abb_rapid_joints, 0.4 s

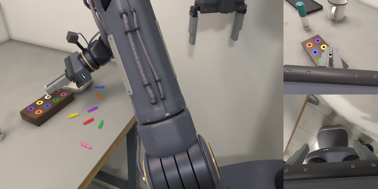R joints -34 24 15 80 -19 92 50, 377 5 199, 0 0 -100, 0 -100 0, 110. L joints -8 32 -16 100 -76 78 -49, 452 451 57, -9 86 -50, 99 10 0, 7. Torso joints 347. Camera -231 340 474, 80 -18 -57, -22 -97 0
T_ROB_R: MoveAbsJ [-33.8,24.2,14.7,80.1,-19.2,91.8,50.1], vmax, fine, tool0;
T_ROB_R: g_MoveTo 110.0;
T_ROB_L: MoveAbsJ [-8.2,31.9,-16.4,99.5,-76.2,77.7,-48.9], vmax, fine, tool0;
T_ROB_L: g_MoveTo 6.6;
Set_torso [346.6];

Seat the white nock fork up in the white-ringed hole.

T_ROB_L: MoveAbsJ [-8.0,32.8,-16.4,99.5,-76.2,77.3,-48.2], vmax, fine, tool0;
T_ROB_L: g_MoveTo 0.0;
